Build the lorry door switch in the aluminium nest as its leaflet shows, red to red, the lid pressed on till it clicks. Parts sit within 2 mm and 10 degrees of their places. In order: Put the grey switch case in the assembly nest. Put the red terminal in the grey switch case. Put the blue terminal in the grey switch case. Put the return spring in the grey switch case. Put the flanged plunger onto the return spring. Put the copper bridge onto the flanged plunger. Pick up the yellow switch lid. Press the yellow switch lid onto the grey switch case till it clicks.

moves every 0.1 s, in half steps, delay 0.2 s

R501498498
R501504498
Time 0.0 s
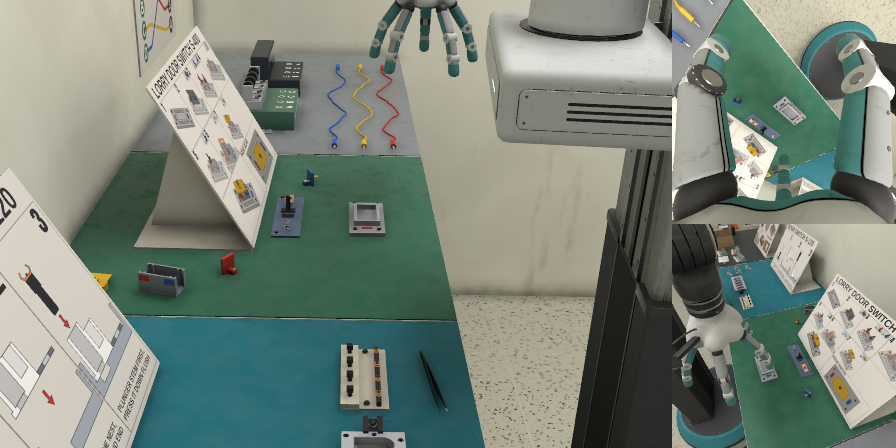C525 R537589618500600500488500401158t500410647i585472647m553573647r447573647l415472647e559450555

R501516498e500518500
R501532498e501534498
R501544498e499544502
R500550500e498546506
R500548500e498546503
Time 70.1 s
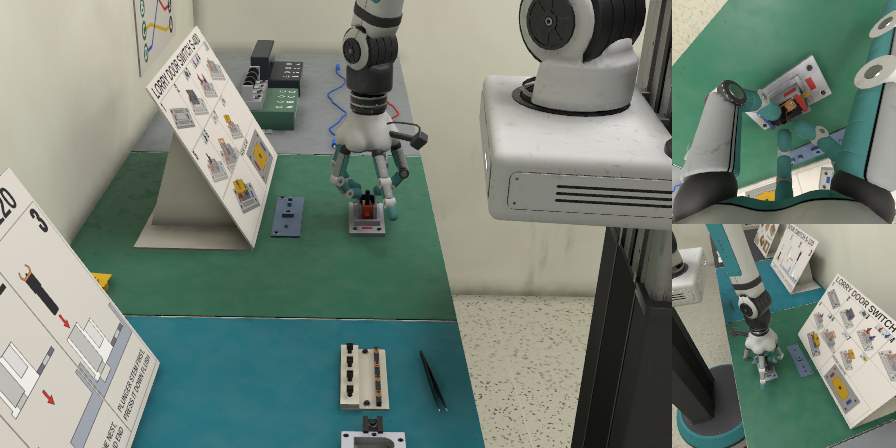C525 R513639584500600499400500499023t500481632i612463630m512516632r489516632l389464630e537482556

R501486498
hold
hold
hold
R495498490t500499500r499500500
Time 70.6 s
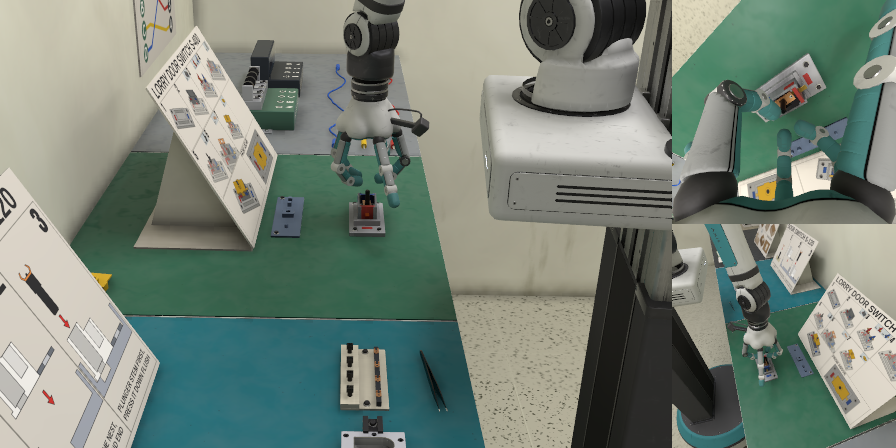C525 R513634584500600499400500499023t500481632i612463630m512516632r489516632l387463629e539478553

R486500474
R471500453
R459502431
R445504412
R436504404
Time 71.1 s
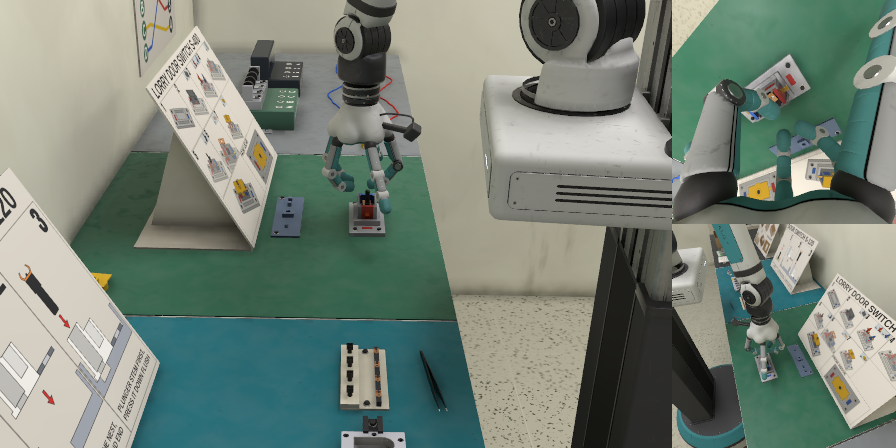C525 R508635577500600499400500499024t500480632i612463630m512516632r488516632l387463629e537478551

R430504402
R429504404499502502500
R425504406
R423504409
R418506413
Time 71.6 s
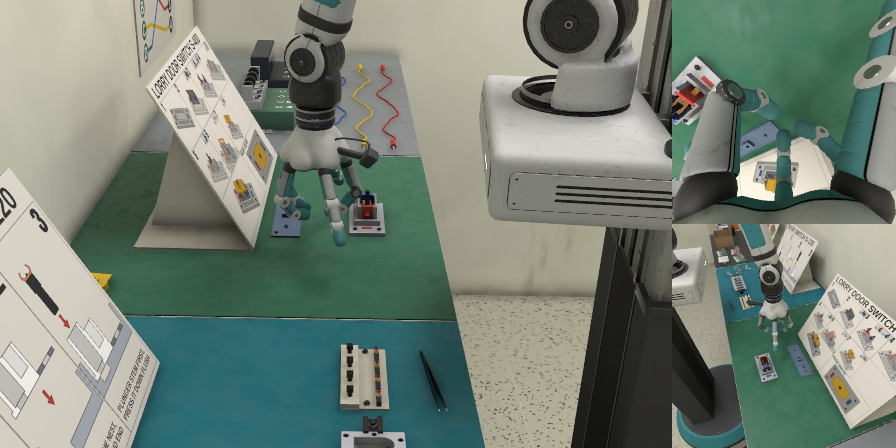C525 R490636552501600500400501500024t500480632i612463630m512516632r488516632l387463629e525479537

R413506417
R409506424499500502500
R405506429
R397506438
R393506448
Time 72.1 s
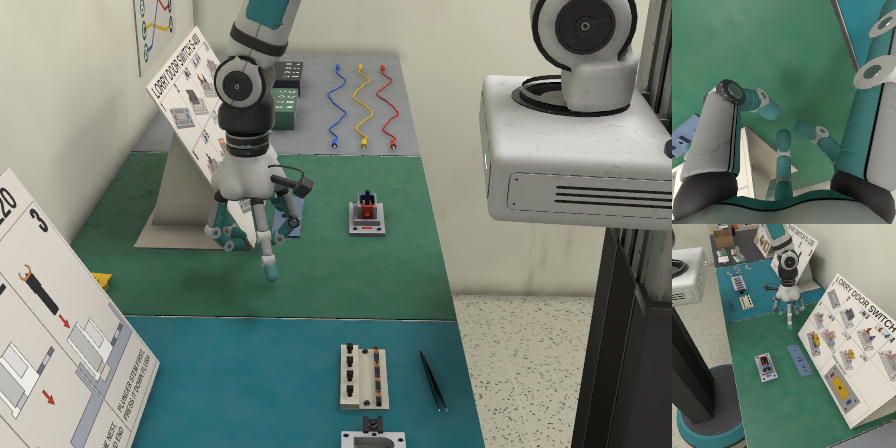C525 R467638529500600500400500500024t500480632i612463630m512516632r488516632l387463629e514484523

R389506462
R386506474
R382504490
R384500506499502502500
R397500519
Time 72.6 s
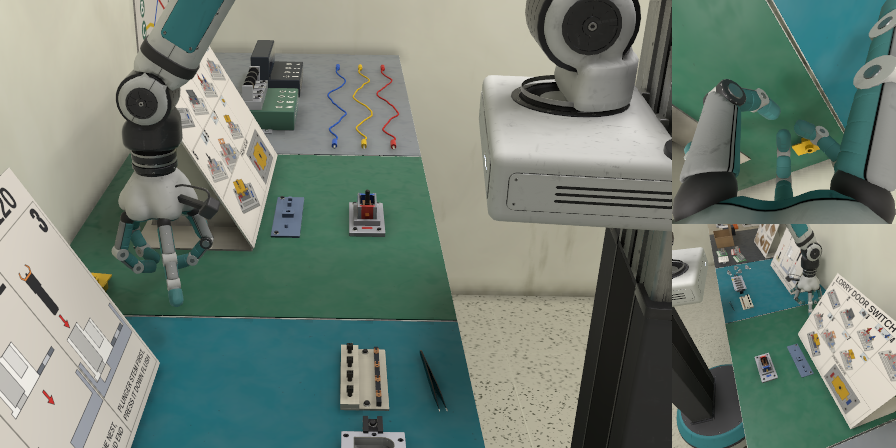C525 R436640518501600500400501500024t500480632i612463630m512516632r488516632l387463629e502497515

R414502526
R442506524
R466508516
R486504507
hold
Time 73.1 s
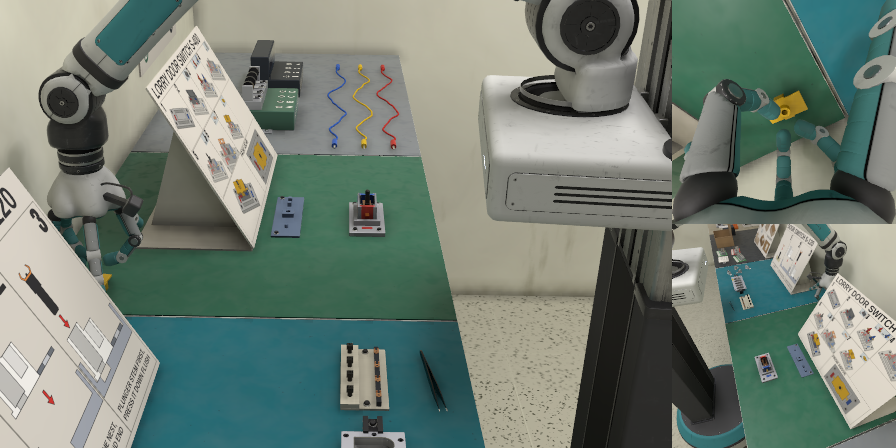C525 R413642522501600500400501501024t500480632i612463630m512516632r488516632l387463629e492513517

hold
hold
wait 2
R502498504
hold
hold
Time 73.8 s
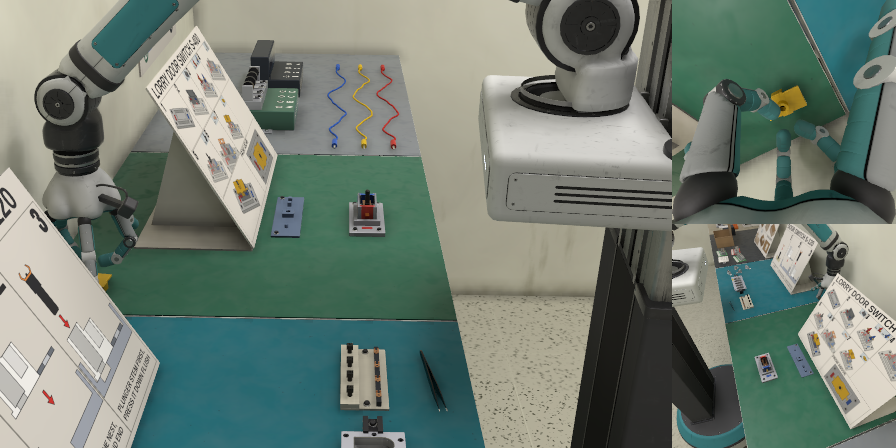C525 R412642523500600500400500501024t500480632i612463630m512516632r488516632l387463629e492515518

hold
R502508501
R503520502
R503528502
R503528502
R502520501
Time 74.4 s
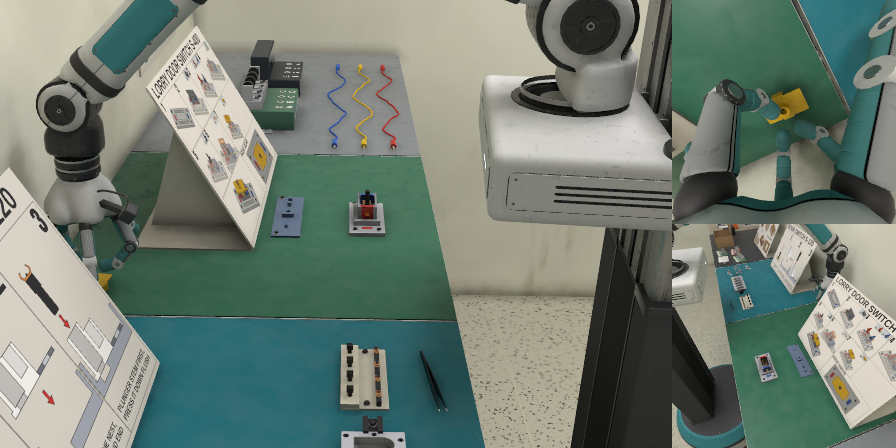C525 R412645523500600500400500501024t500480632i612463630m512516632r488516632l387463629e491517518

R502512501
R502504501
hold
Rt500501500m499499500r501499500
Rt500504500m497497500r503496500
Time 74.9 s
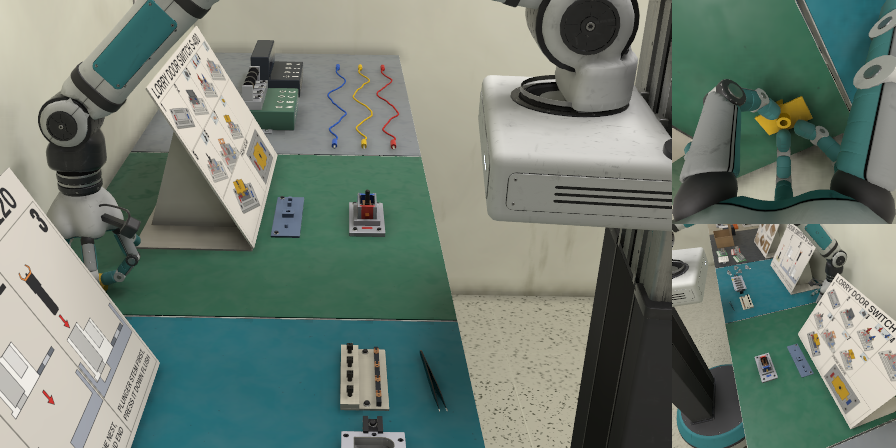C525 R412650523500600500400500501024t500480632i612463630m512516632r488516632l387463629e490520518

hold
Rt500504500m497496500r503496500
Rt500504500m497496500r503496500
Rt500504500m497496500r503496500
Rt500499500m501500500r503496500
Rt500502498m499498498r502498498
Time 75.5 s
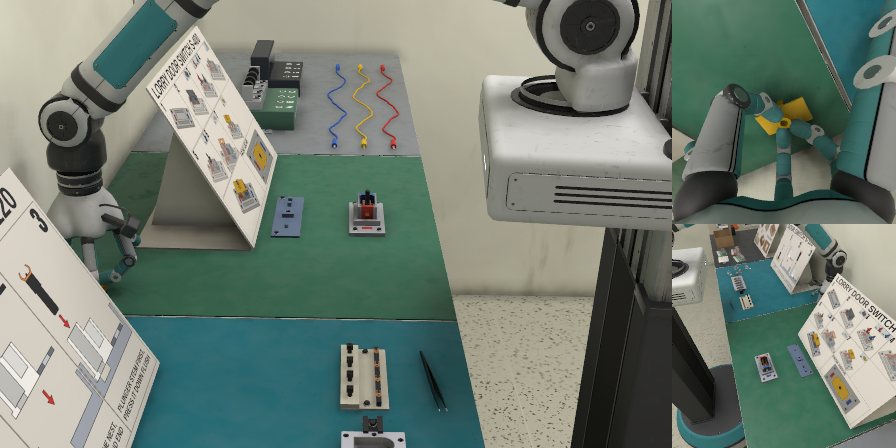C525 R412649523500600500400500501013t500485632i612463630m508512633r492511633l387463629e490520518

Rt500506495i497501503m497496495r503497495l503501503
Ri493502506m496496496r502497496l507502506
Rt500505497i493503506m497496497
R502492501i493502505l506502505
R502486501i494502505l506502505
R502478501i494502504l506502505
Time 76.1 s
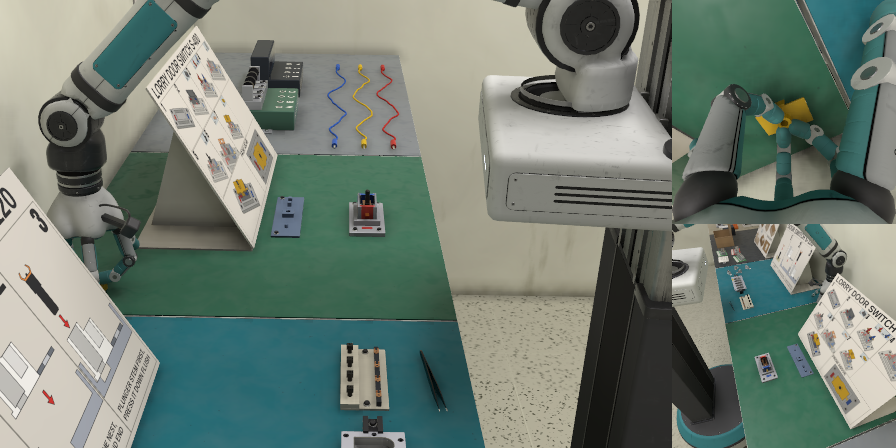C525 R412650523500600500400500501010t500486632i607465635m508511632r493510632l393465634e490520518

R503474502i494502504l506502504
R503472502
R503474502i495502503l501501501
R502484501i495502503l503502502
hold
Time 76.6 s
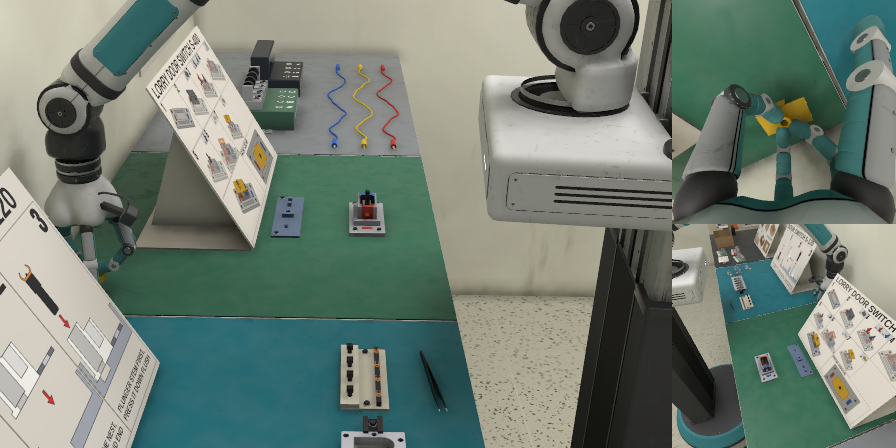C525 R412644523500600500400500501010t500486632i598468641m508511632r492510632l401468640e491517518

Ri497501502l501500501
Rl501500501
R504494500
R515478495l499499499
R528462490500498500500i501500499l497499498
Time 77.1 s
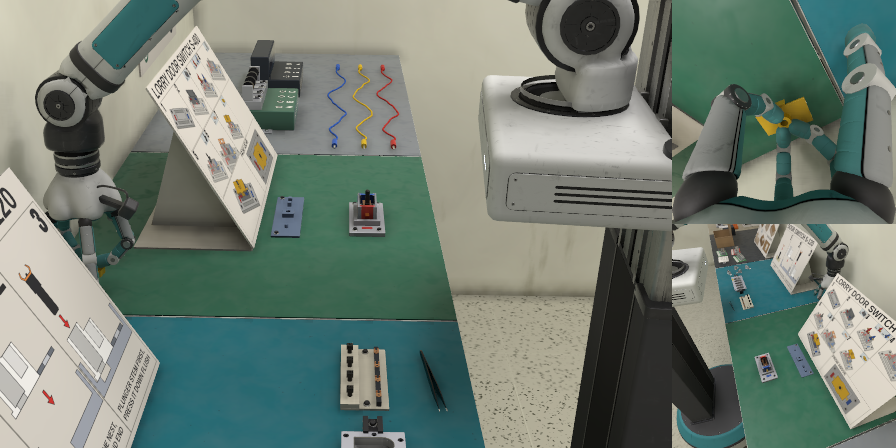C525 R412643523500600500400500501010t500486632i593470644m508511632r492510632l403468642e491516518

R554456483497498498500
R580460480494496498500
R601466484492496497500t500505496i498500501m498495497
R615474491492496497500i497501501
R621484509492496497500t500506496r503497498
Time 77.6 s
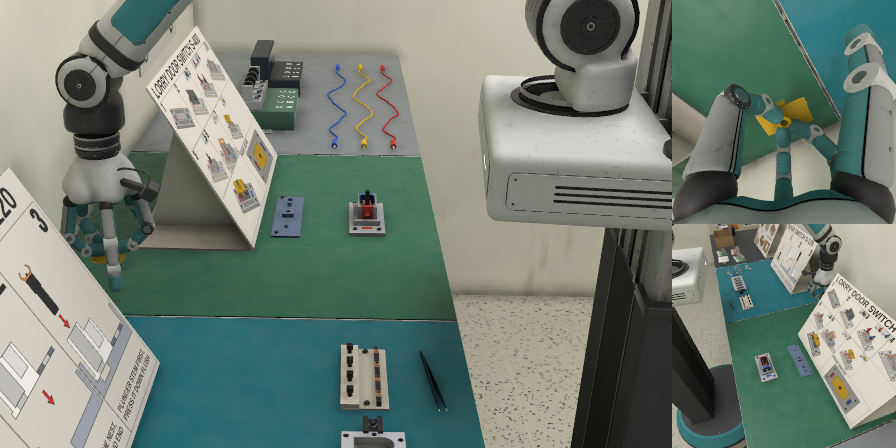C525 R423634519500600498400500499010t500486632i593470644m508511632r492510632l401468641e498503516

R620490525491494496500i498501501m497495497r503497497
R615496539491494496500t500507495m497494496r503496497
R611498550492496497500m496494495r503495496
R606498561493496496500
R602498571493494496500
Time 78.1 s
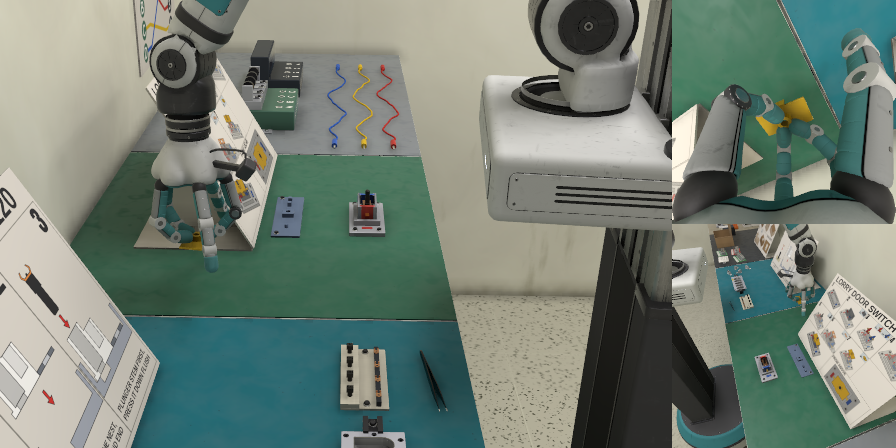C525 R454631522502599490400502495010t500486632i590471645m508511632r493510632l401468640e512486521

R595500578494494498500
R592500583494496498500
R587498587495496497500
R582498591495494497500
R579500594497494498500
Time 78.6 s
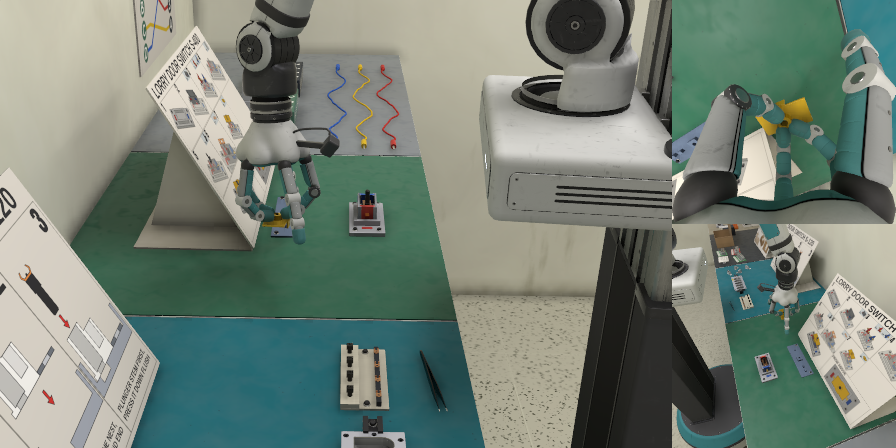C525 R480631541504599484401503490010t500486632i589471645m508511632r492510632l401468640e523479533

R576500597497496498500
R572498599496496500500
R569500599497496498500
R562504592497496498500
R552508579498496499500
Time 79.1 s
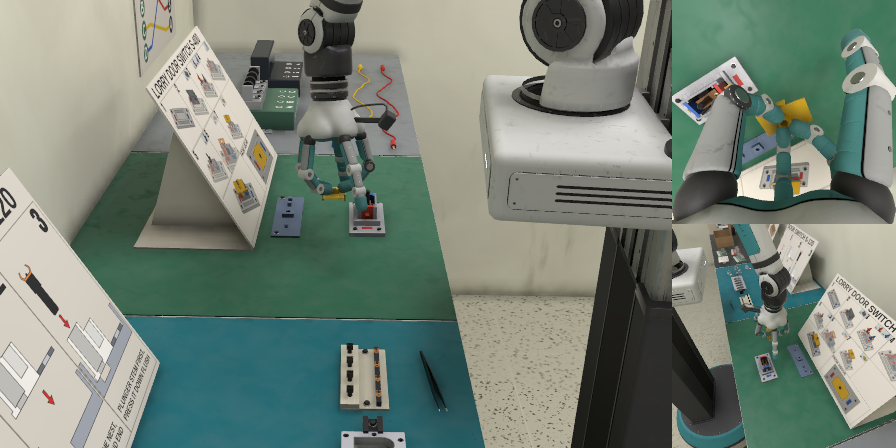C525 R501631566506598479401502486010t500486632i589471645m508511632r492510632l401468640e533479548

R537512557498496499500
R522516536
R508512517
Rr504496496
R501498498
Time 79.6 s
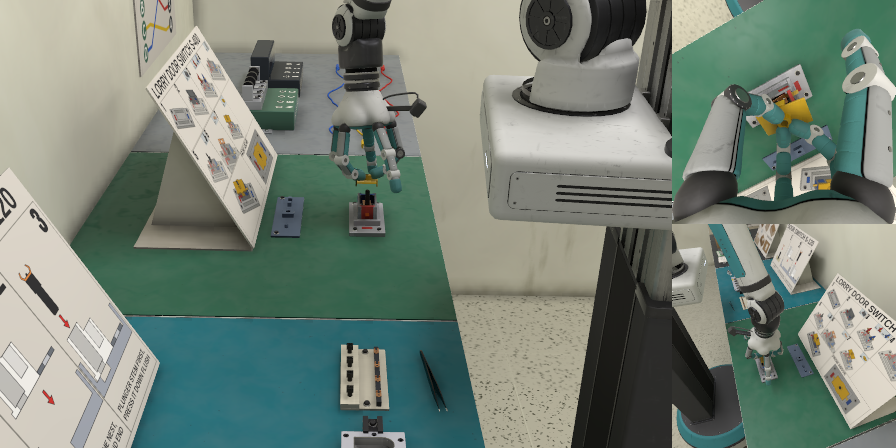C525 R513633584507597476402502482010t500486632i589471645m508511632r492510632l401468640e538483560

hold
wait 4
R501498498
hold
hold
R501500498
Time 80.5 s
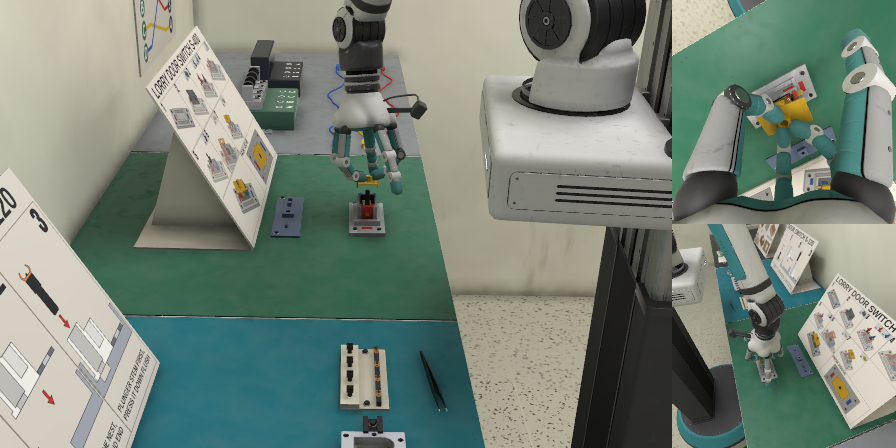C525 R513634585507597476402503482010t500486632i589471645m508511632r493510632l401468640e538484560

R502502497502498501500
R502508497
R501514498
R501512498
R501508498
hold
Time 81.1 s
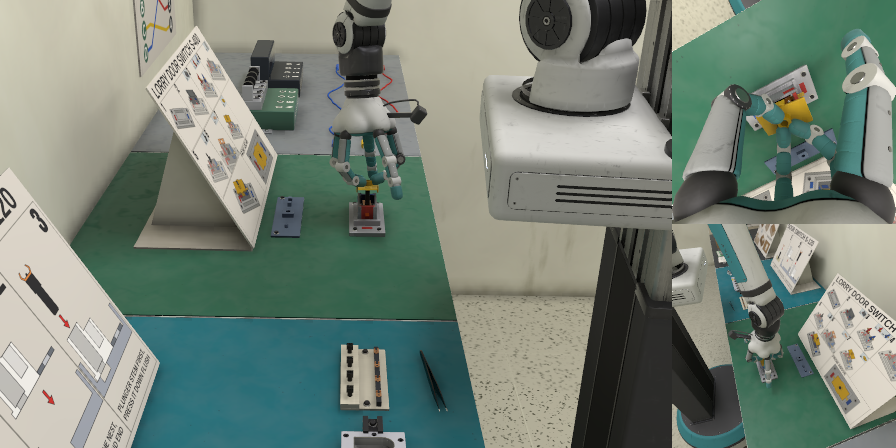C525 R513636585507597477402503482010t500486632i589471645m508511632r493510632l401468640e537485561

R501502498
R501500498501500498500
R500500496500500496500m497493496r504496497
R500500496507500493500
R499502497515498491500
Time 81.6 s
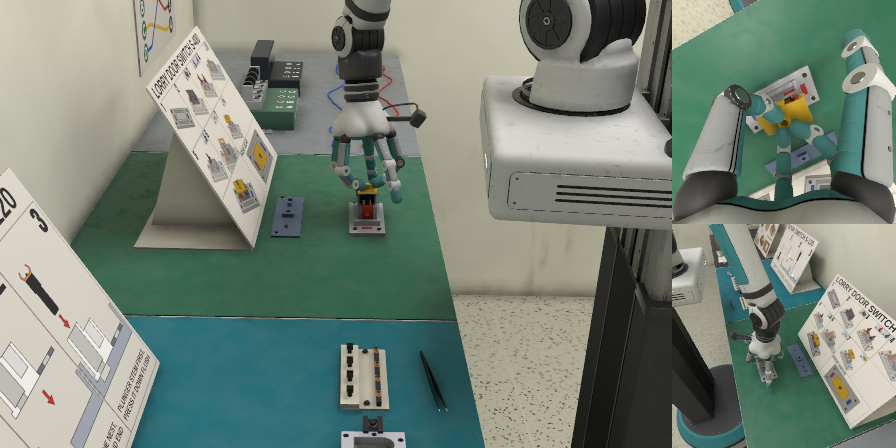C525 R513637584508597477402504482010t500486632i589471645m508511632r493510632l401468640e536486562

R499504497524498492500
R499506497529498495500
R499506497523498498500
R502506497514500500500
R504504498507500500500
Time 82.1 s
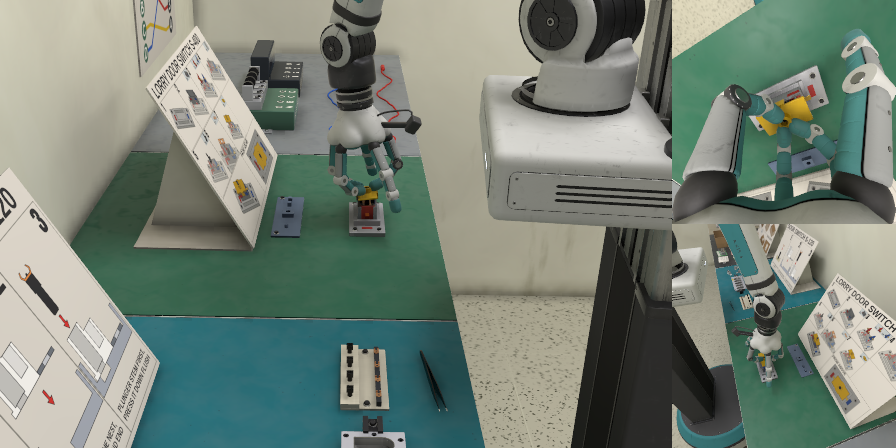C525 R513639584514599495403513482010t500486632i589471645m508511632r493510632l401468640e533484557

R503502499
R503502499500500504500
R504504500500500512500
R506504499500500514500
R503504499500500514500
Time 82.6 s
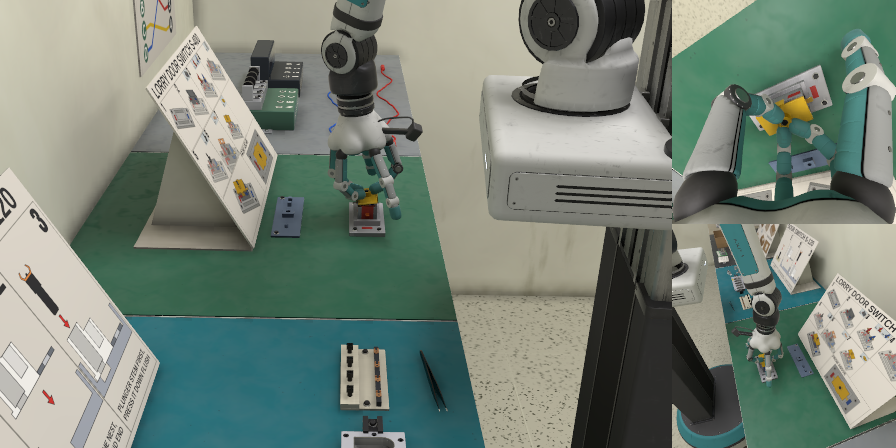C525 R513640584512599500402512482010t500486632i589471645m508511632r493510632l401468640e532484556

hold
R503498499501500503500
hold
Rm496493494
R500500500
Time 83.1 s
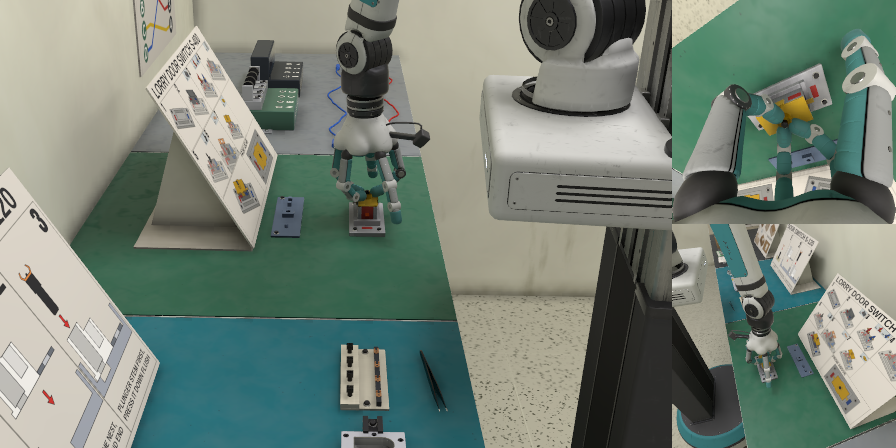C525 R513641584504600500402504482010t500486632i589471645m508511632r493510632l401468640e534483557

R500502500502504501500
R501504498501506503500
R501508498
R503512499500502500500
R503512499
